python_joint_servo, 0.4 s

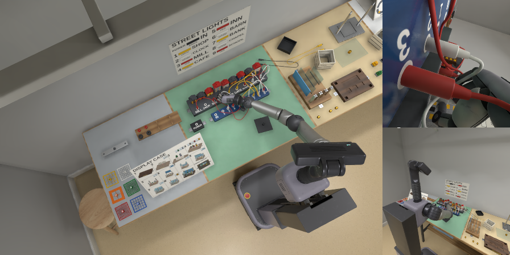R joints 50 11 117 48 -59 -7 -132, 692 55 58, 85 5 -52, 9 97 24, 5, tips 14 27 91, 15 50 91, 6 38 58, -9 35 52. Torso joints 820. Base. Camera 112 383 1687, 28 -4 -96, -44 -89 -9
arm.servo_j([0.878, 0.184, 2.043, 0.843, -1.026, -0.127, -2.302])
arm.gripper.move(0.005)
arm.move_thumb(0.014, 0.027, 0.091)
arm.move_index(0.015, 0.050, 0.091)
arm.move_middle(0.006, 0.038, 0.058)
arm.move_ring(-0.009, 0.035, 0.052)
torso.move(0.820)
base.move(0.000, 0.000, 0.000)

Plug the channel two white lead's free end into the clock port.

arm.servo_j([1.037, 0.299, 1.698, 1.000, -0.936, 0.014, -2.044])
arm.gripper.move(0.012)
arm.move_thumb(0.015, 0.022, 0.090)
arm.move_index(0.014, 0.057, 0.092)
arm.move_middle(0.006, 0.037, 0.063)
arm.move_ring(-0.009, 0.034, 0.057)
